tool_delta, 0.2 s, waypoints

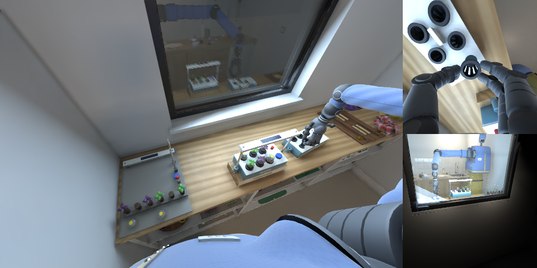R 716 737 620, 0 100 0, -19 0 -98, 38, tips 0 -31 176, 15 31 178, -15 29 178. Base. Camera 885, 0 74 68, 100 1 0

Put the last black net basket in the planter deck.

R501502519500500500485t500507498i500493499m500496499 B500500500
